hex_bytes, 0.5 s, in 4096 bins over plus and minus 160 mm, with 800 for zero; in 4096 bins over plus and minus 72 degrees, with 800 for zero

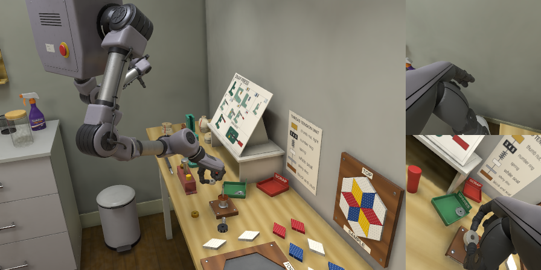R 8 677 1112, 0 100 0, 96 0 27, 11, tips 15 27 108, 22 62 110, 5 44 63, -12 42 56, -28 40 51. L -385 479 1853, 20 92 33, 78 5 -62, 96, tips 15 12 123, 26 -105 124, 5 -106 125, -16 -106 122, -40 -102 103. Camera 779, -2 40 92, 100 4 0

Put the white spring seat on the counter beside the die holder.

99E701C37800800800FFF800800800800800800800800800800800800800800800800800800800800800000800800800800800800800800800800800800800800800
